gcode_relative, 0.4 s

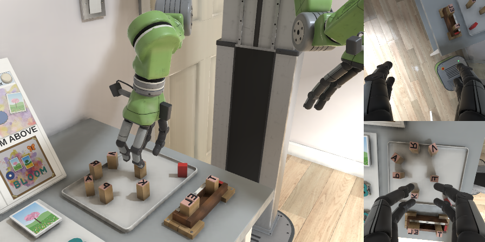R 508 -45 94, 2 -15 -99, -100 -1 -2, 39, tips 18 -27 147, 18 27 147, -18 28 146, -18 -28 147. L 365 323 209, 26 -14 -96, -47 -88 0, 126, tips 18 74 147, 18 -74 147, -18 -74 147, -18 74 147. Camera 1004 335 485, -78 -44 -45, -50 87 0

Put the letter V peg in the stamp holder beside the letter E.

T1 G91 G1 X-15.5 Y-49.9 Z-1.8 A-5.5 B4.6 C-28.7 S38.6
T2 G91 G1 X-0.1 Y-0.4 Z0.1
